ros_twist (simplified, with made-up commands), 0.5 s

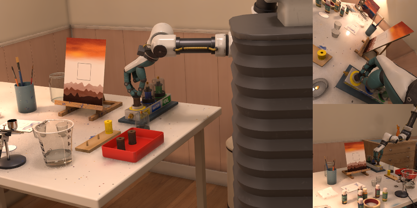R 453 -388 832, 0 0 -100, 90 -43 0, 5, tips 15 37 124, 23 58 125, 6 56 124, -10 41 58, -21 40 53. Base. Camera 205 1306 1338, 10 -95 -31, -99 -9 -6

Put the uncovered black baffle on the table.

twist: {linear: {x: 0.001, y: -0.001, z: 0.026}, angular: {x: 0.01, y: 0.00, z: 0.00}}
gripper: {position: 0.000}
thumb: {thumb_x: 0.000, thumb_y: 0.000, thumb_z: 0.000}
index: {index_x: 0.000, index_y: -0.002, index_z: -0.001}
middle: {middle_x: 0.000, middle_y: 0.000, middle_z: 0.000}
ring: {ring_x: -0.002, ring_y: 0.005, ring_z: -0.004}
little: {little_x: 0.000, little_y: 0.001, little_z: -0.002}
cmd_vel: {linear: {x: 0.000, y: 0.000}, angular: {z: 0.000}}
